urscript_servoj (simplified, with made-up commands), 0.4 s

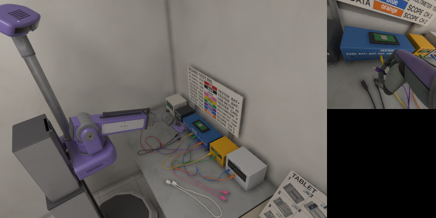R joints -1 70 28 -15 -37 57, 644 7 74, 11 29 -95, 76 -64 -11, 0, tips 18 38 104, 19 56 103, 7 32 70, -8 29 65, -17 31 57. Torso joints 697. Base. Camera 27 -969 1098, 38 73 -57, 84 -53 -12
servoj([-0.0175, 1.2203, 0.028, -0.2676, -0.6529, 0.9964])
rq_move(255)
set_thumb([0.018, 0.038, 0.104])
set_index([0.019, 0.056, 0.103])
set_middle([0.007, 0.032, 0.070])
set_ring([-0.008, 0.029, 0.065])
set_little([-0.017, 0.031, 0.057])
set_torso([0.697])
set_base([0.000, 0.000, 0.0000])

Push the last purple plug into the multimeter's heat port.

servoj([0.1627, 1.2368, 0.043, -0.3176, -0.7469, 1.1494])
rq_move(254)
set_thumb([0.020, 0.058, 0.087])
set_index([0.023, 0.040, 0.091])
set_ring([-0.008, 0.029, 0.064])
set_little([-0.016, 0.031, 0.057])
